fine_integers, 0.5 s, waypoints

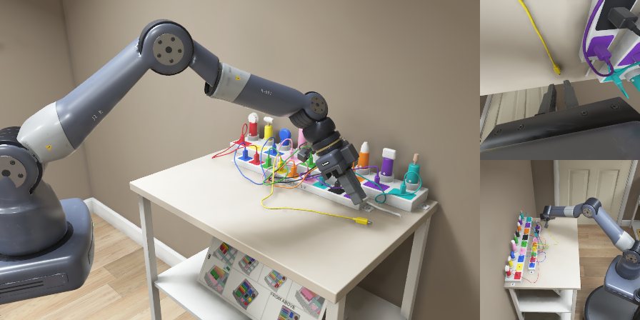R 753 -133 64, 38 -45 -81, 75 66 -1, 18. Base. Camera 244 -826 481, 29 88 -37, 95 -32 0
75302,-13323,6438,10537,23197,-3507,1769,0,0,0

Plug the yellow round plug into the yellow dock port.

75650,-13897,1645,9704,22757,-3618,1769,-2,1,0
